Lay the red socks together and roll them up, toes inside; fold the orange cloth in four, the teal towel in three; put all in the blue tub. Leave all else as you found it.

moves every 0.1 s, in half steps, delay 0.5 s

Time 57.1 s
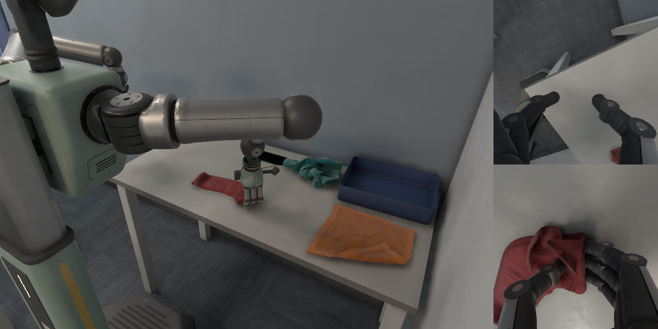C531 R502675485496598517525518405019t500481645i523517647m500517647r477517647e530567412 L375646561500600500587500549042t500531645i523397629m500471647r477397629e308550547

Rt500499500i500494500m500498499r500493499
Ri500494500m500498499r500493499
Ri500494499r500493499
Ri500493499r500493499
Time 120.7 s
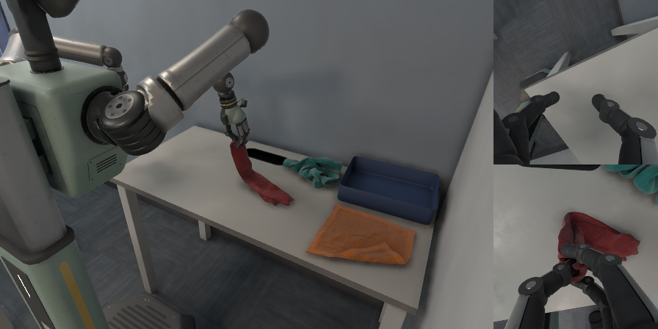C531 R490641522521598501589481458000t500496643i523492642m500513650r477495643e501533463 L375646561500600500587500549042t500531645i523397629m500471647r477397629e308550547

R478516505
R494504498
hold
hold
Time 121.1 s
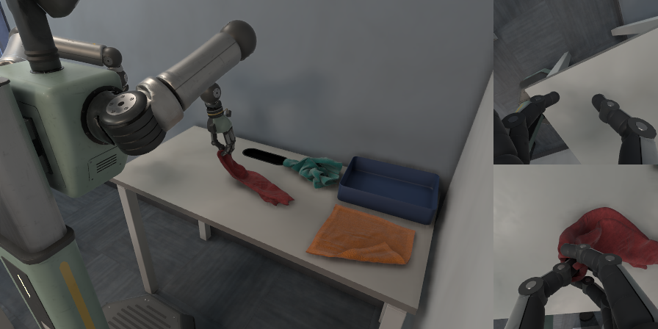C531 R477652527519598498594481471000t500496643i523492642m500513650r477495643e494540473 L375646561500600500587500549042t500531645i523397629m500471647r477397629e308550547

hold
hold
R503498497
hold
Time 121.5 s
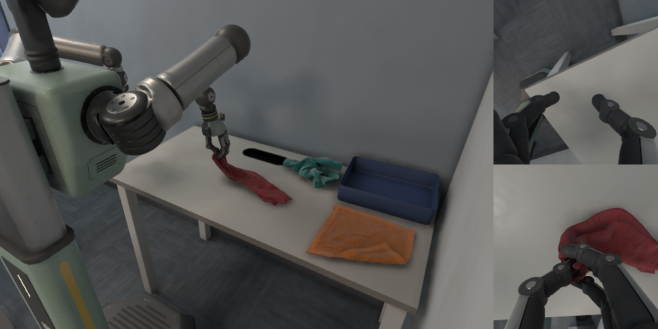C531 R474654528519598498595481473000t500497643i523492642m500513650r477495643e492542475 L375646561500600500587500549042t500531645i523397629m500471647r477397629e308550547

R503498497
hold
hold
hold
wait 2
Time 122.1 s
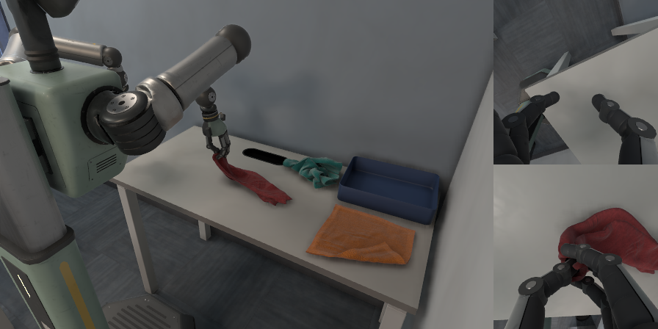C531 R474654528519598498595481473000t500497643i523492642m500513650r477495643e492542475 L375646561500600500587500549042t500531645i523397629m500471647r477397629e308550547

hold
R485510496499494504500
R468526497496490507500
R456538497497486510500
R448542497498484512500
R446542497500482513500
R447542495501482514500
R453536495503486513500
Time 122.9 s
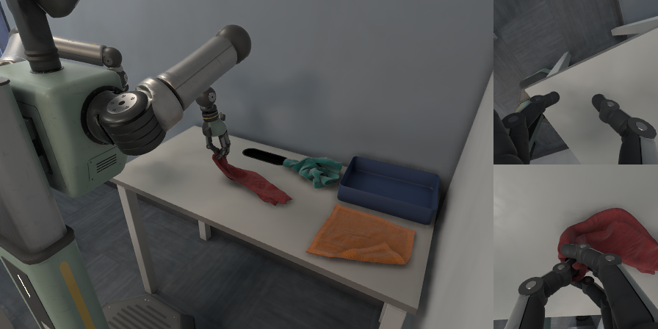C531 R471657527516599497596484477000t500497643i523492642m500513650r477495643e492544476 L375646561500600500587500549042t500531645i523397629m500471647r477397629e308550547

R457530496502488510500
R461526497504488508500
R466522498504490508500
R480512496t500504497i500509503m500489495r500508502
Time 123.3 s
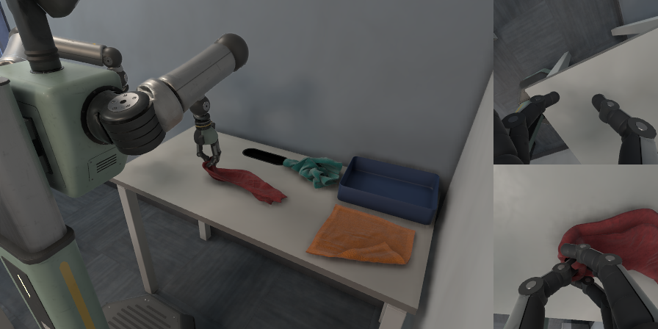C531 R459666527507600498599492490000t500497643i523492642m500513650r477495643e490550479 L375646561500600500587500549042t500531645i523397629m500471647r477397629e308550547

R490502497502498501500t500485501i500524505m500505497r500517503
R494498498t500474502i500537504m500513497r500530504
R495498496t500471502i500530502m500516497
R497498497i500520500m500515499r500519501
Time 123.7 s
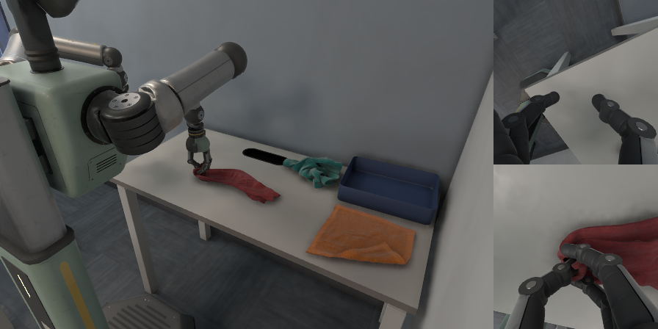C531 R451672527502600500600498498000t500497643i523492642m500513650r477495643e489555481 L375646561500600500587500549042t500531645i523397629m500471647r477397629e308550547

R495498496t500489500m500508500r500511500e495496503
R494498498t500496500r500507500
R494498498
R494498498
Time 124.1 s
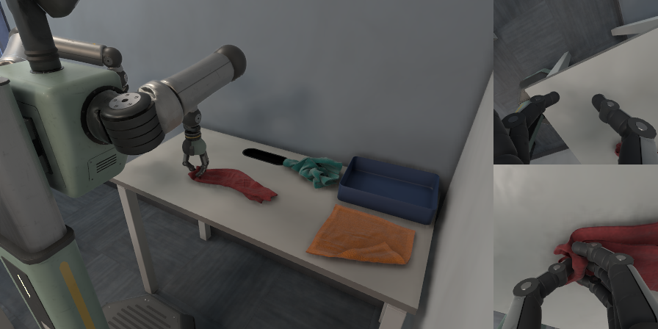C531 R449673526500600500600500499027t500478645i523522647m500523647r477520647e489555481 L375646561500600500587500549042t500531645i523397629m500471647r477397629e308550547

R495498496
R495498496
R494498498
R494498498
